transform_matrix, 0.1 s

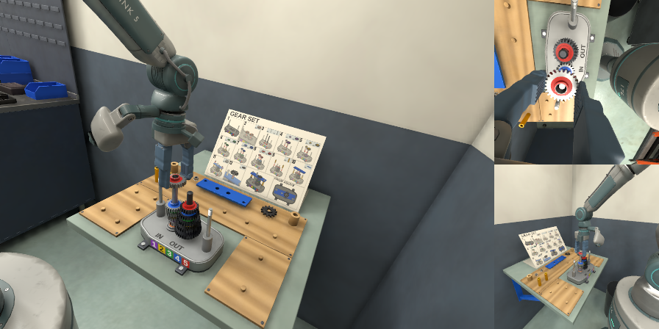R 355 -201 186, -6 4 -100, -82 56 7, 50. Base. Camera -104 -390 503, 89 0 -45, 8 -98 16
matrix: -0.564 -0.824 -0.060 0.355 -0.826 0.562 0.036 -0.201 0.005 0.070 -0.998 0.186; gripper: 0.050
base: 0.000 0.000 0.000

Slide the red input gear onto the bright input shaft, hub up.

matrix: -0.564 -0.824 -0.059 0.356 -0.826 0.563 0.034 -0.201 0.005 0.068 -0.998 0.158; gripper: 0.039
